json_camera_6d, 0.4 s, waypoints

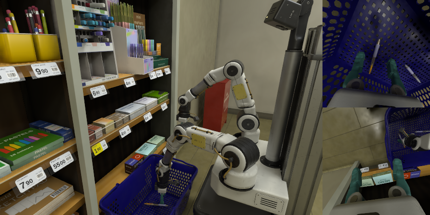R 137 139 1199, 0 95 32, -45 28 -85, 72. L 8 533 1158, 0 95 32, -12 32 -94, 51. Camera 942, 0 -95 -32
{"right": {"position": [0.137, 0.139, 1.199], "rotation": [0.892, 0.142, -0.430, -0.452, 0.283, -0.846], "gripper": 0.072}, "left": {"position": [0.008, 0.533, 1.158], "rotation": [0.992, 0.044, -0.115, -0.124, 0.319, -0.940], "gripper": 0.051}}

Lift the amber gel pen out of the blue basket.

{"right": {"position": [0.137, 0.139, 1.199], "rotation": [0.892, 0.143, -0.429, -0.452, 0.283, -0.846], "gripper": 0.072}, "left": {"position": [0.005, 0.580, 1.173], "rotation": [0.993, 0.032, -0.112, -0.116, 0.318, -0.941], "gripper": 0.035}}
